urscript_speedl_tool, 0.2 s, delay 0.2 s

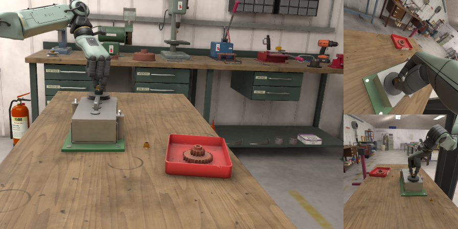R -237 227 1173, 0 100 0, 64 0 -77, 5, tips 20 39 149, 21 73 151, 8 54 76, -13 52 67. Base. Camera 364, 1 26 96, 100 -6 0

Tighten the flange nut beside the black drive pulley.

speedl(in_tool([-0.002, 0.004, 0.002, -0.03, -0.02, -1.47]), a=5)
rq_move(227)
set_thumb([0.000, -0.027, 0.000])
set_index([-0.005, 0.029, -0.004])
set_middle([0.000, -0.001, 0.012])
set_ring([0.000, -0.001, 0.013])
set_base([0.000, 0.000, 0.00])
